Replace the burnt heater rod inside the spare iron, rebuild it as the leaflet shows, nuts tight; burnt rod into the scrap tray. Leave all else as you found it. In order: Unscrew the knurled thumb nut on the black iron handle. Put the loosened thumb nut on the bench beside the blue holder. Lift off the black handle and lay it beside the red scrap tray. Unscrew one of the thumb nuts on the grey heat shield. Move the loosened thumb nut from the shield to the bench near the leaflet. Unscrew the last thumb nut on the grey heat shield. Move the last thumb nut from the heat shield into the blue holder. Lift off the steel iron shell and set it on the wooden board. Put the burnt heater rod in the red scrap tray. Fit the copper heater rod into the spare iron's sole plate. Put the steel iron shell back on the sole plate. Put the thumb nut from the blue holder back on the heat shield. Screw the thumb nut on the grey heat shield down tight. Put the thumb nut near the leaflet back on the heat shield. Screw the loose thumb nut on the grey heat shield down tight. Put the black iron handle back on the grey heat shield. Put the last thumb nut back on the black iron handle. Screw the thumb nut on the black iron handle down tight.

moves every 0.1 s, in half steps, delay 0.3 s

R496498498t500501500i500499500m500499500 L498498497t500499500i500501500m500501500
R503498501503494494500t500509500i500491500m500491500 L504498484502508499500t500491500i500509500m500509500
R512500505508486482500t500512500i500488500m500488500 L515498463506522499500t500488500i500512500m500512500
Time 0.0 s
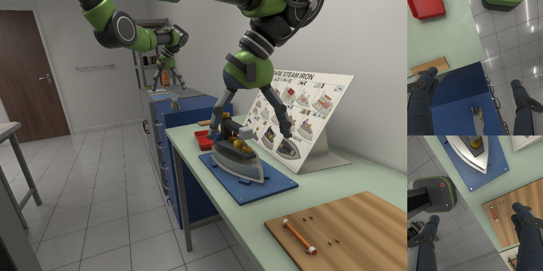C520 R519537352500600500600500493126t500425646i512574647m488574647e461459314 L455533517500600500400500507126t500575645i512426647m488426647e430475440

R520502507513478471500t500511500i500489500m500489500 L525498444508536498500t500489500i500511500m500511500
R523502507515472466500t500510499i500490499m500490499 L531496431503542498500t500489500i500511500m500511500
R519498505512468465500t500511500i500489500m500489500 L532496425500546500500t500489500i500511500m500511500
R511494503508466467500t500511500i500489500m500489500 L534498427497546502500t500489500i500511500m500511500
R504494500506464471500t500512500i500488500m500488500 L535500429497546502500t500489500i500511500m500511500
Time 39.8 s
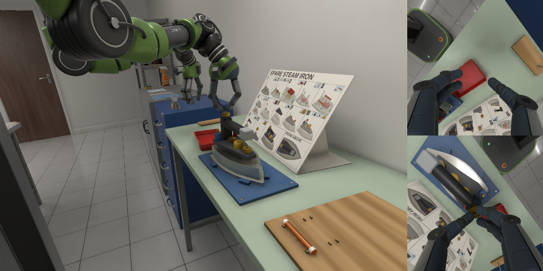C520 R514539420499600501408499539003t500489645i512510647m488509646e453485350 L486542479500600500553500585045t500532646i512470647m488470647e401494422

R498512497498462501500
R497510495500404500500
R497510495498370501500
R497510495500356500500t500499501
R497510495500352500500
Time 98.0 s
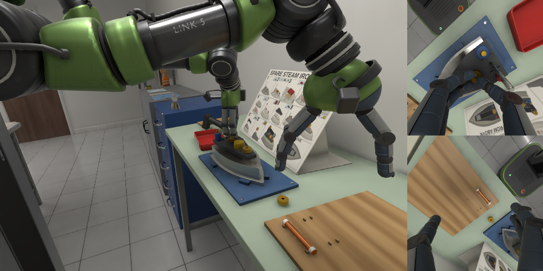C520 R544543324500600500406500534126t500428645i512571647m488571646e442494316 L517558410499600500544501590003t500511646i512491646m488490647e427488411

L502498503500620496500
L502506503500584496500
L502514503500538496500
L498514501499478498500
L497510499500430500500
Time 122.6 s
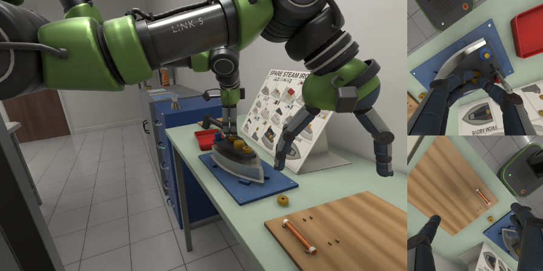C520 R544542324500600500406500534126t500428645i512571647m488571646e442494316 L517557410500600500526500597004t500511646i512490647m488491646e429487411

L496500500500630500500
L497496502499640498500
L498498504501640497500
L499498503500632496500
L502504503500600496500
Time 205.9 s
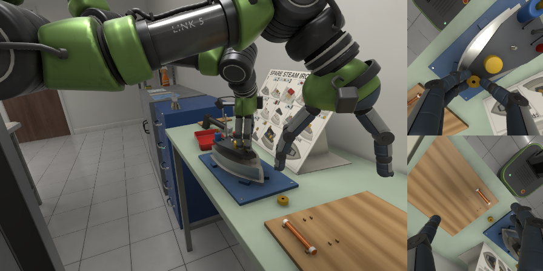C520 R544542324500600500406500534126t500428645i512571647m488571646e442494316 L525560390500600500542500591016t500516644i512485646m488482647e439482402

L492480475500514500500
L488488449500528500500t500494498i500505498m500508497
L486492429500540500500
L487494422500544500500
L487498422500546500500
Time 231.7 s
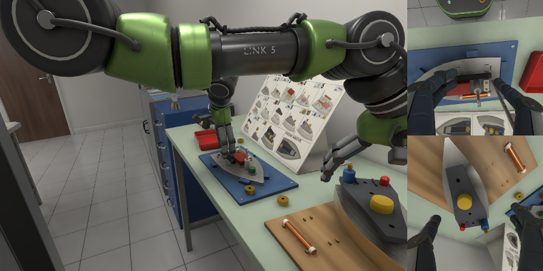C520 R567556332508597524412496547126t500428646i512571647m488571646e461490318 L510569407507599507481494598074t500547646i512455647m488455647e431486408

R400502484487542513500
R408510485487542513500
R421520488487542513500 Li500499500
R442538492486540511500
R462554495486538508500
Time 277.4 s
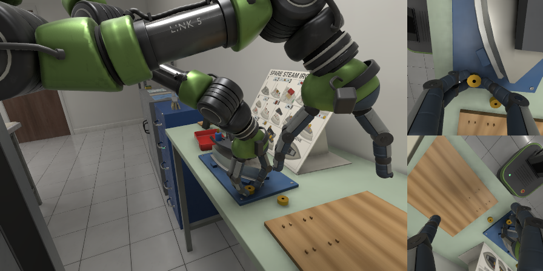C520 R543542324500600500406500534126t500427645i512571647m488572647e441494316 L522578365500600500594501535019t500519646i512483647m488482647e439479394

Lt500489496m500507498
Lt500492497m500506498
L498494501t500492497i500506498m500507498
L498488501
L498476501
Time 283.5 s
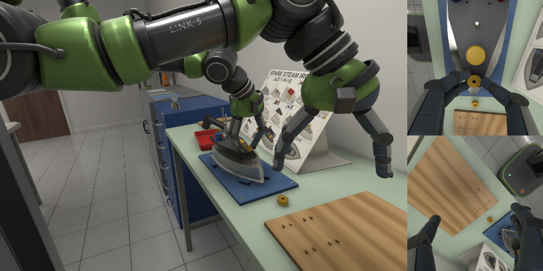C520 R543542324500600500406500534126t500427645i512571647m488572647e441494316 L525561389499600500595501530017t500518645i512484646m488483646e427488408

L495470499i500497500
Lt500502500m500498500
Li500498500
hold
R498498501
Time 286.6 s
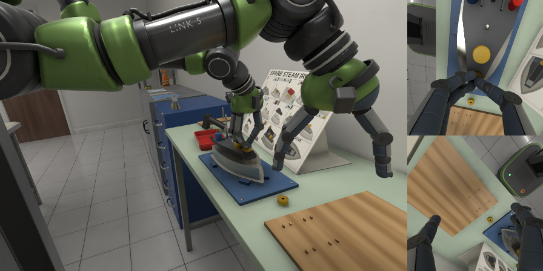C520 R543542324500600500406500534126t500427645i512571647m488572647e442494316 L525559389498600499594502534000t500505643i512494645m488495645e429487407

L500486504501476497500t500506503i500495502m500494502
L498490501499432498500
L498494501499436498500
L499496498
hold
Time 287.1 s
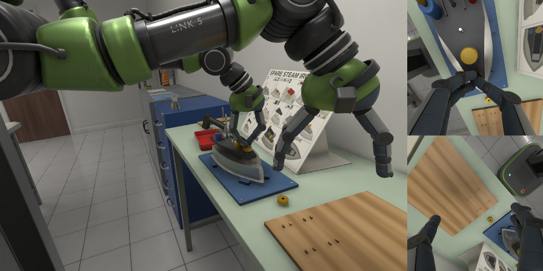C520 R543542324500600500406500534126t500427645i512571647m488572647e442494316 L525557390499600500600501508000t500509645i512492646m488492646e425489410

hold
hold
hold
L498498501500494500500
L497498502500480500500
L497498502500442500500
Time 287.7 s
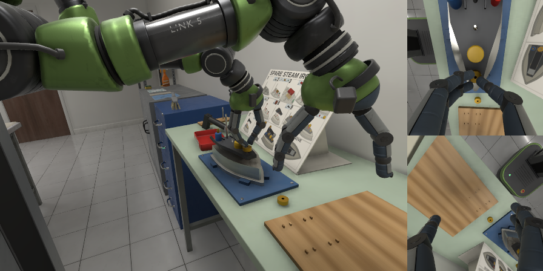C520 R543542324500600500406500534126t500427645i512571647m488572647e441494316 L525557389500600500597500525003t500511645i512491646m488490646e426488409

L497500502500404500500
L500498500502374499500
L500498500502362499500
L502496499502358499500
L501498502503364501500
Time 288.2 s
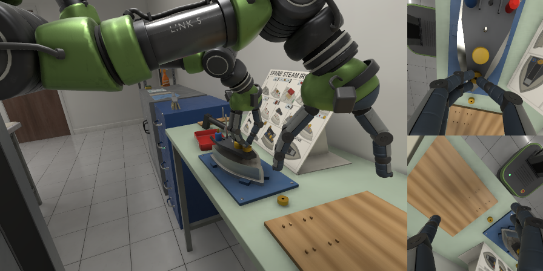C520 R543542324500600500406500534126t500427645i512571647m488572647e441494316 L524557389499600499582501557003t500511645i512490646m488490646e430486406

L499504503503402501500
L498512504503452501500
L497512502501524502500
L494510501500584500500
L494510501500624500500
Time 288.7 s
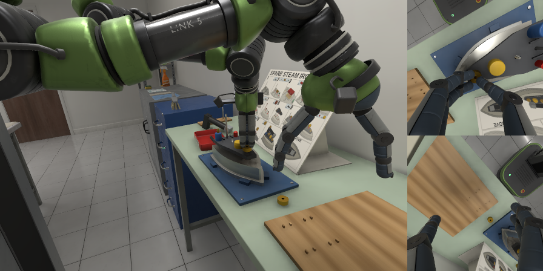C520 R543542324500600500406500534126t500427645i512571647m488572647e441494316 L525558389501600499512501599003t500511645i512490646m488490646e444478400

L494508501500640500500
L495508503500644500500
L495508503500644500500t500501501
L497508502501638497500
L497508502501630497500
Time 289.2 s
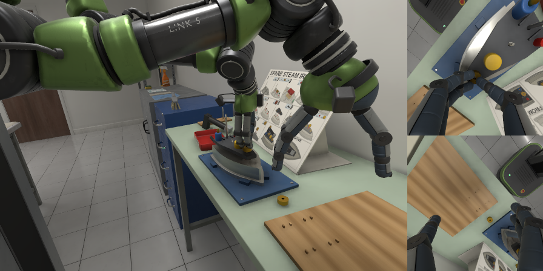C520 R543542324500600500406500534126t500427645i512571647m488572647e441494316 L525558389500600500558500582003t500510645i512491646m488490646e436483403

L497502502500602496500
L497494502498562497500
L497490502
Lt500501501
L498492501500504500500
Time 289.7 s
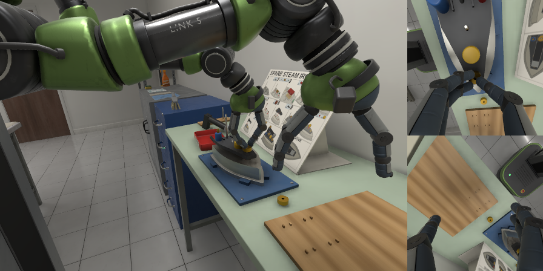C520 R543542324500600500406500534126t500427645i512571647m488572647e442494316 L525558389499600500600501503003t500510645i512490646m488490646e425489410

Lt500499500
hold
Lt500499499
L498498501500492500500
L497500499500458500500
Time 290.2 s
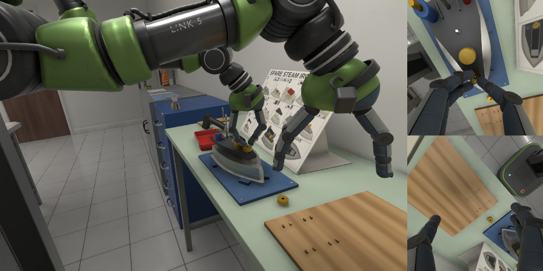C520 R543542324500600500406500534126t500427645i512571647m488572647e441494316 L525557390500600500599500490004t500511646i512490646m488490646e424489411

L497500499500422500500
L497500499500390500500
L500498500502372499500
L502496499502362499500
L502496499503358498500
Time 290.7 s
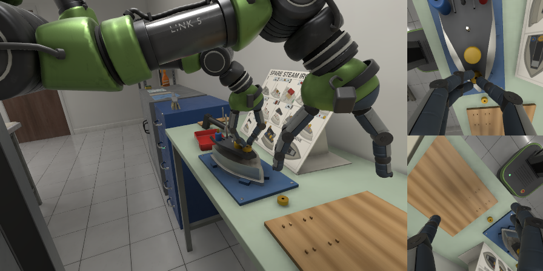C520 R543542324500600500406500534126t500427645i512571647m488572647e441494316 L524557390499600499599501516003t500510645i512490646m488490646e424489410

L503496501502356499500
L501496502502358499500
L499502503503388501500
L497510502503434501500
L495514503501504502500
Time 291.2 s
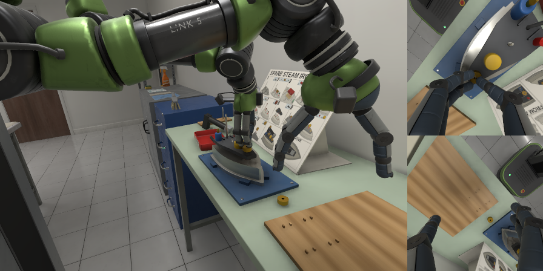C520 R543542324500600500406500534126t500427645i512571647m488572647e441494316 L525557389500600499541501591003t500510645i512490647m488490646e436483403

L494510501500568500500
L494508501500614500500
L494508501500636500500
L495508503500644500500t500501501
L495508503500646500500
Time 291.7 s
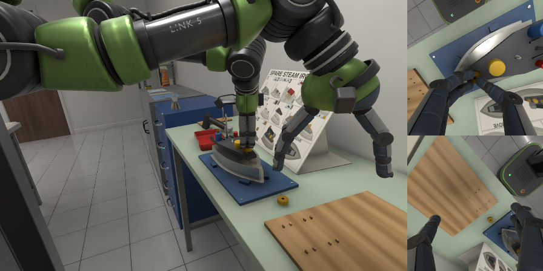C520 R543542324500600500406500534126t500427645i512571647m488572647e441494316 L525558389500600500526500597003t500510645i512490646m488490646e443478401

L495508503501640497500
L495508503501632497500
L497504502500612496500
L497496502501574497500
L497490502499524498500
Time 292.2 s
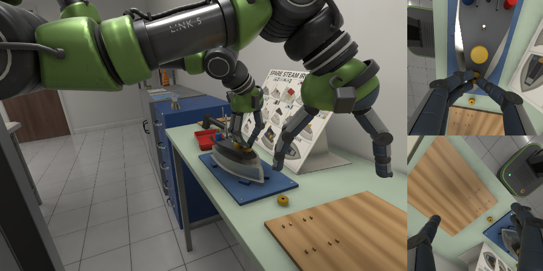C520 R543542324500600500406500534126t500427645i512571647m488572647e442494316 L525558389499600500595501531003t500510645i512490646m488490646e428487408

L497490502500464500500t500501501
L498492501499420498500
L497496499500388500500t500499500
L499496498499370498500
L502496499502360499500
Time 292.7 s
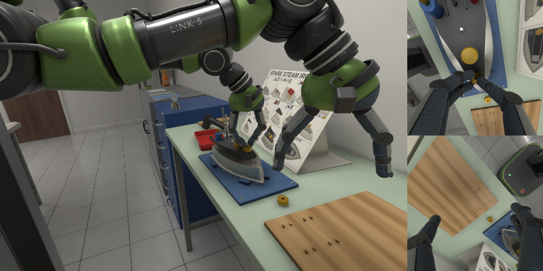C520 R543542324500600500406500534126t500427645i512571647m488572647e442494316 L525557390499600500600501505004t500512646i512490647m488490646e424489411

L503496501502356499500
L503496501502356499500
L501498502502362499500
L498504501503398501500
L497512502503446501500
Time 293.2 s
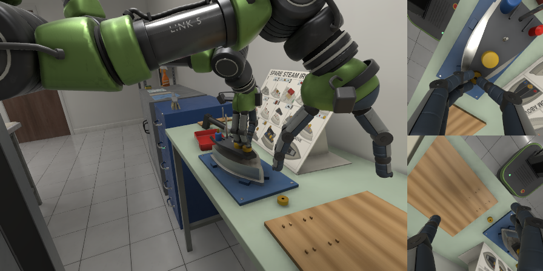C520 R543542324500600500406500534126t500427645i512571647m488572647e441494316 L525557389500600499555501583003t500511646i512490647m488490646e433485405

L495514503501518502500
L496510500500580500500
L496510500498620501500t500501500
L494510501500638500500
L494510501500644500500t500501500
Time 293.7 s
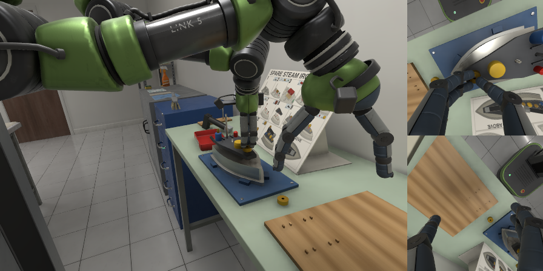C520 R543542324500600500406500534126t500427645i512571647m488572647e441494316 L525558389500600500514500599002t500510645i512490647m488490646e445477400

L494508501500646500500
L494508501501640497500t500501501
L495508503501632497500
L497502502500604496500
L497494502499566498500
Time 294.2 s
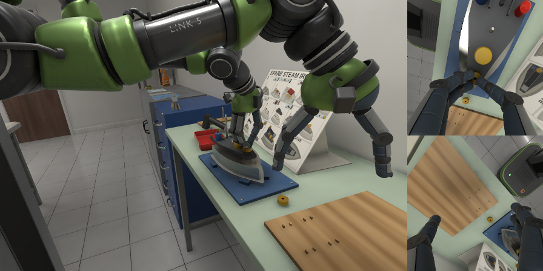C520 R543542324500600500406500534126t500427645i512571647m488572647e442494316 L525558389499600500593501536003t500511645i512491646m488491646e428488408

L497490502499510498500t500501501
L498490501499454498500
L498492501499412498500
L499496498500384500500t500499500
L499496498500368500500
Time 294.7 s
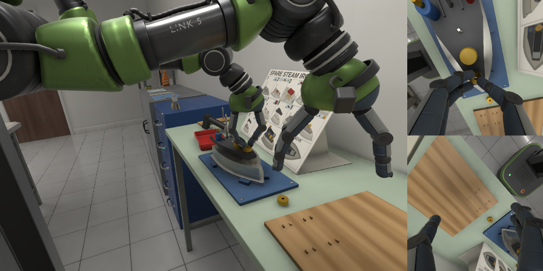C520 R543542324500600500406500534126t500427645i512571647m488572647e442494316 L525558390499600500600501497004t500512646i512490646m488490646e424489411

L502498499502360499500
L503496501502356499500
L501498502503356498500
L499498503502366499500
L497506502503406501500
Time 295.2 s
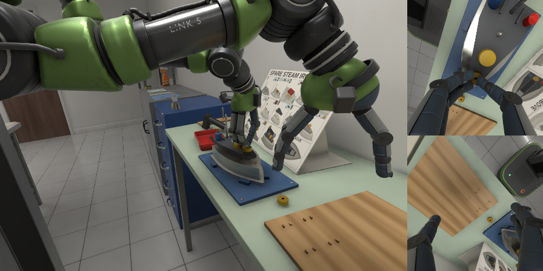C520 R543542324500600500406500534126t500427645i512571647m488572647e441494316 L524557389499600499569502573003t500511646i512490646m488490646e431486406

L497512502501460502500
L497512502501532502500
L496510500500588500500
L496510500500626500500t500501500
L496510500500640500500
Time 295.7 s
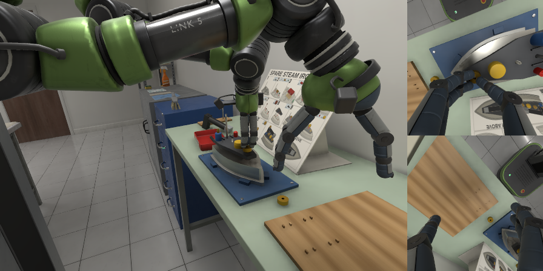C520 R543542324500600500406500534126t500427645i512571647m488572647e441494316 L525558389500600500507500600002t500510645i512490646m488490646e445477400

L496510500500644500500
L494508501500644500500
L494508501499638498500t500501501
L494508501499630498500
L497502502500598496500
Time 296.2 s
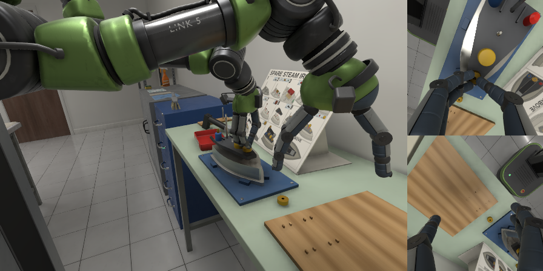C520 R543542324500600500406500534126t500427645i512571647m488572647e442494316 L525558389499600500581501559003t500510645i512491646m488491646e432485405

L497492502500558496500
L497490502
Lt500500501
Lt500499500
hold
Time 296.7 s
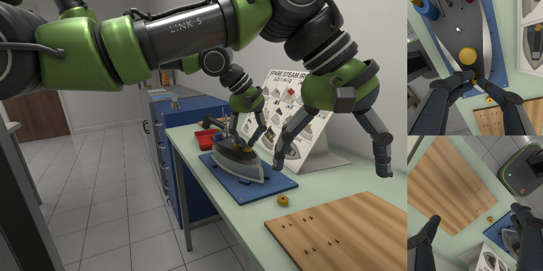C520 R543542324500600500406500534126t500427645i512571647m488572647e442494316 L525558389500600500600500491004t500512646i512490646m488490646e424489411

hold
L497498499498462501500
L497498499498424501500
L497498499500390500500
L500498500502372499500
L502498499502362499500
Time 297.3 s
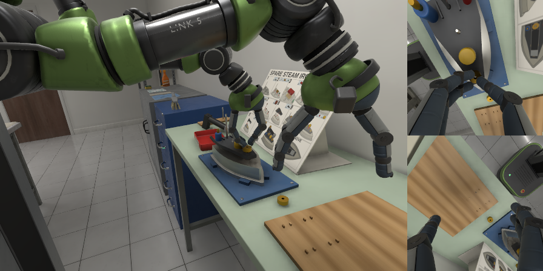C520 R543542324500600500406500534126t500427645i512571647m488572647e441494316 L525557390500600500600500494003t500511646i512490646m488490646e424489411

L503496501502358499500
L501496502502356499500
L501496502503356501500
L499502503503384501500
L497510502503430501500
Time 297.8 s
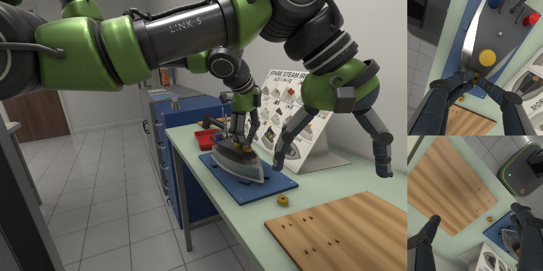C520 R543542324500600500406500534126t500427645i512571647m488572647e441494316 L525557389500600499561501580003t500511646i512490646m488490646e436483403

L495514503501498502500
L494510501501562502500
L494510501498610501500
L494510501500634500500
L494510501500644500500
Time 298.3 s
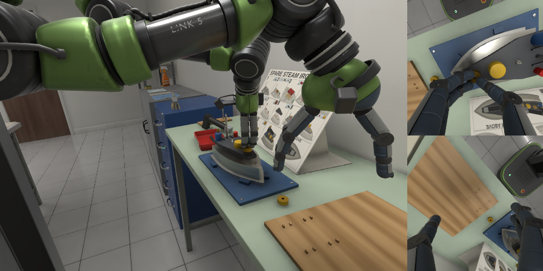C520 R543542324500600500406500534126t500427645i512571647m488572647e441494316 L525558389501600500507500600002t500510645i512490646m488490646e445477400

L496508500500646500500
L496508500500642500500t500501500
L496508500499634498500t500501501
L496506500500616496500t500501501
L497498502500578496500
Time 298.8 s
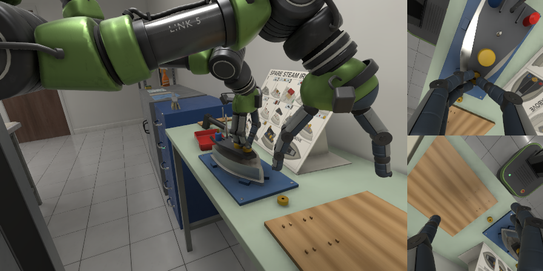C520 R543542324500600500406500534126t500427645i512571647m488572647e442494316 L525558389499600500581501559003t500510645i512490646m488490646e431486406

L497490502499528498500
L497490502500470500500
L497492499500424500500
L497496499500390500500
L499496498499372498500
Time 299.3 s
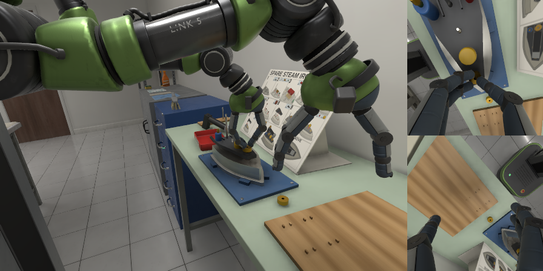C520 R543542324500600500406500534126t500427645i512571647m488572647e442494316 L525558389500600500600500493004t500511646i512490646m488490646e424489411

L500496500501360497500
L503496501501358497500
L503496501502356499500t500499499
L501498502503360501500
L498504501503392501500
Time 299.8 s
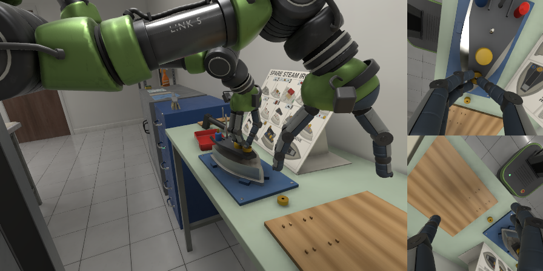C520 R543542324500600500406500534126t500427645i512571647m488572647e441494316 L524557389499600499579501561004t500511646i512490646m488490646e430487406

L497512502503440501500
L497514502501510502500
L496508500500574500500
L494508501498618501500t500501501
L494508501500638500500
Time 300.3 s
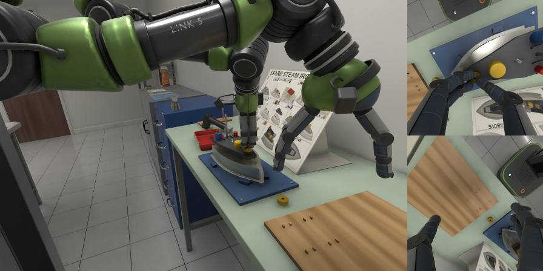C520 R543542324500600500406500534126t500427645i512571647m488572647e441494316 L525558389501600500507500600003t500510645i512490646m488490646e445477400

L495508503500644500500
L497508502502644499500
L497508502501640497500
L497508502501632497500
L497504502498608497500t500501502
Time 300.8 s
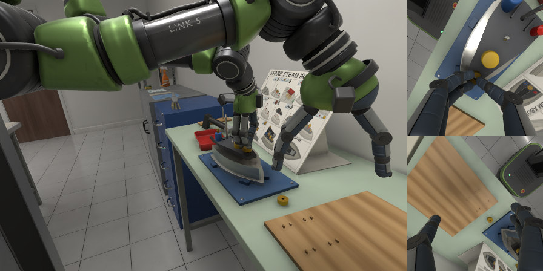C520 R543542324500600500406500534126t500427645i512571647m488572647e442494316 L525558389499600499570501571003t500510645i512490646m488491646e433485405

L497496502498570497500i500500501
L497490502499518498500t500502502
L496492500500460500500t500502501
L497494499500416500500i500500499
L499496498500384500500t500500499
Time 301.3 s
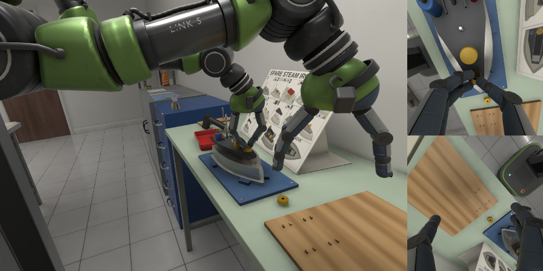C520 R543542324500600500406500534126t500427645i512571647m488572647e442494316 L525558389500600500600500496002t500510646i512490647m488490646e425489411

L500496500501368497500t500499499
L500496500501360497500
L503496501501358497500
L503496501502356499500
L501498502503364501500
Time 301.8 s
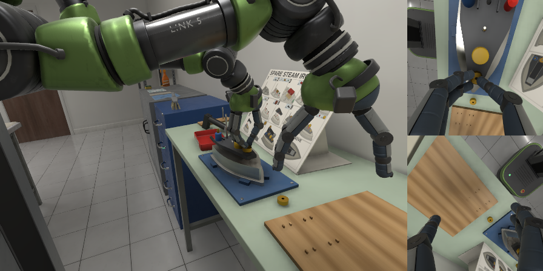C520 R543542324500600500406500534126t500427645i512571647m488572647e441494316 L524558389499600499588502547004t500511646i512490646m488490646e428487407

L498504501503402501500
L497512502503454501500
L497512502501524502500
L494510501498584501500
L494508501498622501500
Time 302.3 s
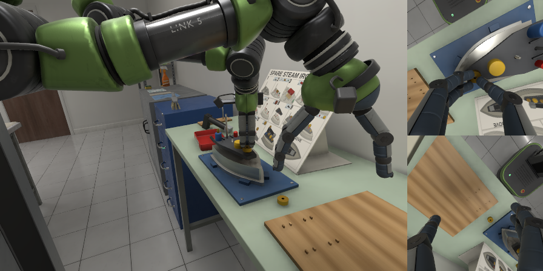C520 R543542324500600500406500534126t500427645i512571647m488572647e441494316 L525558389501600499512500599003t500511646i512490646m488490646e444478400

L494508501500640500500
L496508500500644500500
L496508500500644500500
L496508500499638498500t500501501
L496508500499630498500
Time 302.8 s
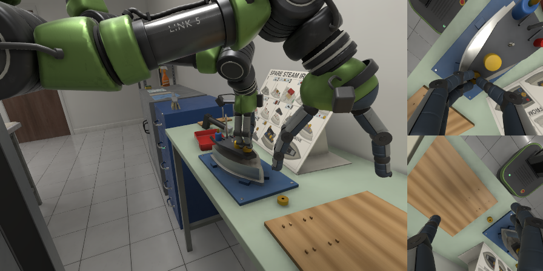C520 R543542324500600500406500534126t500427645i512571647m488572647e441494316 L525558389500600500557501582002t500510645i512490646m488490646e436483404

L497502502500602496500t500501501
L497494502498562497500
L496490500t500502501
L497490499499510498500
Lt500500499
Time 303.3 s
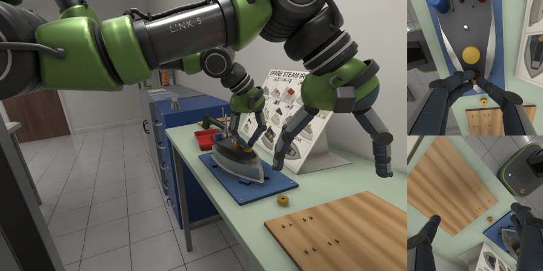C520 R543542324500600500406500534126t500427645i512571647m488572647e442494316 L525558389499600500600501502003t500510645i512490646m488490646e425489410

hold
hold
Lt500499500
L498500501500492500500
L498500501500458500500
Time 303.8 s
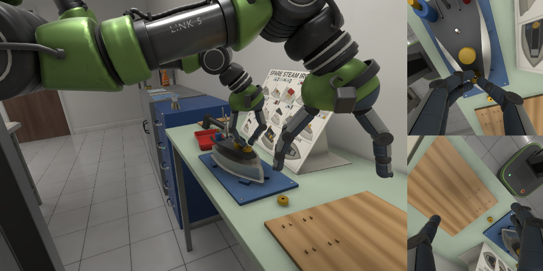C520 R543542324500600500406500534126t500427645i512571647m488572647e441494316 L525557389500600500600500490004t500511645i512490646m488490646e424489411

L498500501500422500500
L498498501500390500500
L500496500500372500500
L500496500502362499500
L502496499502358499500
L501498502502356499500
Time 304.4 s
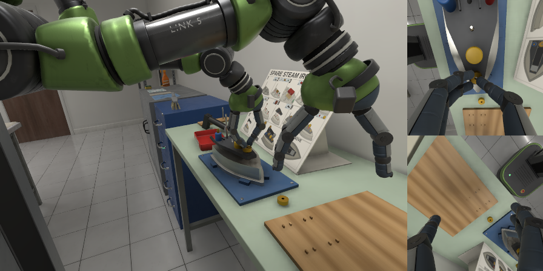C520 R543542324500600500406500534126t500427645i512571647m488572647e441494316 L524558389499600499597501525003t500510645i512490646m488490646e425489409

L501498502502358499500
L499502503503388501500
L497510502
L495512503501504502500
L494510501501568502500
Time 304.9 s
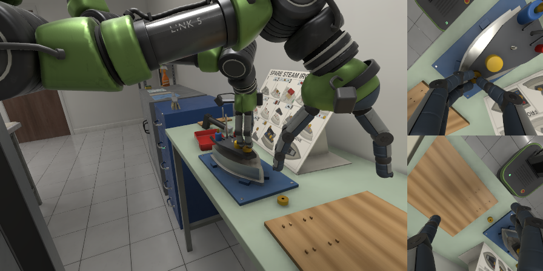C520 R543542324500600500406500534126t500427645i512571647m488572647e441494316 L525558389501600498532501595003t500510645i512490646m488490646e440481402

L494508501500614500500
L494508501500636500500t500501501
L494508501500644500500i500500501
L496508500500646500500
L497508502502640499500t500502501
